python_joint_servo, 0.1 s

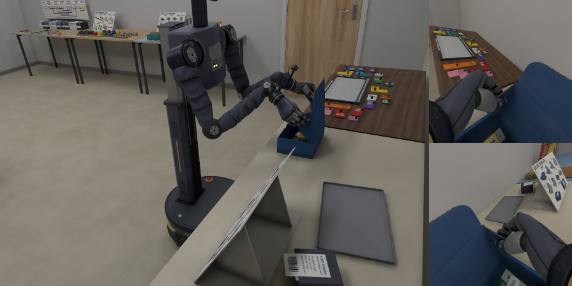R joints 20 5 -41 109 -40 -92 122, 577 -92 929, 77 22 -60, 29 -96 3, 0, tips 16 41 124, 21 54 126, 4 53 125, -12 51 121, -26 50 109. L joints 14 8 -28 114 -33 -79 110, 589 145 930, 75 -29 -60, -38 -92 -4, 0, tips 15 -39 124, 16 -52 126, 4 -50 125, -12 -47 121, -27 -48 109. Torso joints 699. Base. Camera 803 -1411 1543, -40 78 -48, 90 43 -6
right.servo_j([0.351, 0.090, -0.722, 1.896, -0.697, -1.603, 2.132])
right.gripper.move(0.000)
right.move_thumb(0.016, 0.041, 0.124)
right.move_index(0.021, 0.054, 0.126)
right.move_middle(0.004, 0.053, 0.125)
right.move_ring(-0.012, 0.051, 0.121)
right.move_little(-0.026, 0.050, 0.109)
left.servo_j([0.243, 0.132, -0.495, 1.982, -0.583, -1.386, 1.923])
left.gripper.move(0.000)
left.move_thumb(0.015, -0.039, 0.124)
left.move_index(0.016, -0.052, 0.126)
left.move_middle(0.004, -0.050, 0.125)
left.move_ring(-0.012, -0.047, 0.121)
left.move_little(-0.027, -0.048, 0.109)
torso.move(0.699)
base.move(0.000, 0.000, 0.000)

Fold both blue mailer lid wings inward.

right.servo_j([0.302, 0.112, -0.777, 1.905, -0.765, -1.579, 2.219])
right.move_thumb(0.018, 0.063, 0.114)
right.move_index(0.020, 0.038, 0.120)
right.move_middle(0.004, 0.047, 0.123)
right.move_ring(-0.012, 0.049, 0.121)
right.move_little(-0.027, 0.049, 0.109)
left.servo_j([0.193, 0.192, -0.568, 1.999, -0.642, -1.355, 2.062])
left.move_thumb(0.016, -0.060, 0.115)
left.move_index(0.019, -0.035, 0.119)
left.move_middle(0.004, -0.046, 0.123)
left.move_ring(-0.012, -0.046, 0.120)
